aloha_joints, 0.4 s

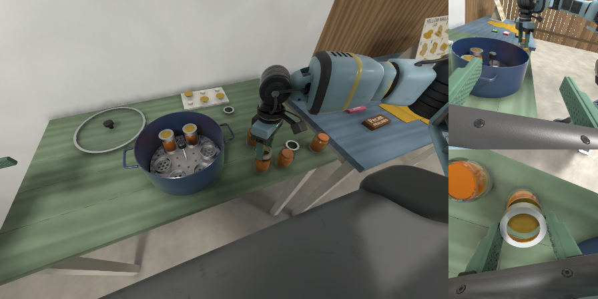R joints 122 53 -102 113 -83 86 -155, 441 -254 98, -14 -1 -99, -55 83 7, 51. L joints 84 76 -68 88 -5 79 -101, 463 334 224, 1 -100 -1, -100 -1 -1, 96. Torso joints 402. Base. Camera 187 -26 500, 58 -21 -78, -34 -94 0
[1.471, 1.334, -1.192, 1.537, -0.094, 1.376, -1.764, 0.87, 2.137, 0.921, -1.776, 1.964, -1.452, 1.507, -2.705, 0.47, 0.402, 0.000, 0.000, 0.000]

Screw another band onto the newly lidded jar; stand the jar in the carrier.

[1.471, 1.334, -1.192, 1.535, -0.093, 1.376, -1.764, 0.87, 2.126, 0.926, -1.779, 1.971, -1.445, 1.512, -2.703, 0.36, 0.402, 0.000, 0.000, 0.000]
